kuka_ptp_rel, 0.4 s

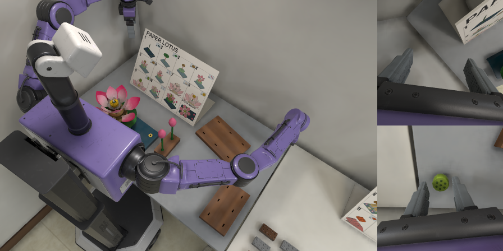R joints 77 57 101 47 -63 -103 15, 570 -566 52, 0 -1 -100, -11 99 -1, 44. L joints 136 11 12 60 11 -94 159, 620 276 258, 0 0 -100, -80 -59 0, 94. Torso joints 647. Base. Camera -150 -451 1085, 48 23 -85, 53 -85 7

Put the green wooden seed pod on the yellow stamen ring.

R: PTP_REL {A1 -2.02, A2 -2.57, A3 -1.00, A4 -3.95, A5 -1.02, A6 4.25, A7 -3.29}
L: PTP_REL {A1 0.05, A2 0.00, A3 0.00, A4 0.06, A5 -0.01, A6 0.02, A7 0.00}
